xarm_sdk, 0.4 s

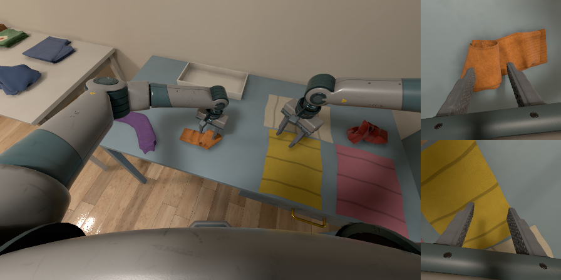R 503 -313 988, 1 0 -100, 84 55 1, 60. L 592 14 889, 7 16 -99, 39 91 17, 57. Base. Head 0 58. Camera 126 -2 1583, 53 0 -85, 0 -100 0
right.set_servo_cartesian([502.5, -313.2, 988.0, 179.7, 0.1, 123.1])
right.set_gripper_position(399)
left.set_servo_cartesian([592.1, 13.7, 888.9, 170.2, -0.1, 156.8])
left.set_gripper_position(382)
base.move(0.0, 0.0, 0.0)
head.move(0.0, 58.0)

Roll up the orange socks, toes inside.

right.set_servo_cartesian([502.5, -313.4, 988.0, 179.6, 0.1, 123.0])
left.set_servo_cartesian([584.2, -7.6, 880.7, 168.4, -0.1, 155.0])
left.set_gripper_position(435)
base.move(-0.1, 0.0, 0.0)
head.move(0.1, 57.9)
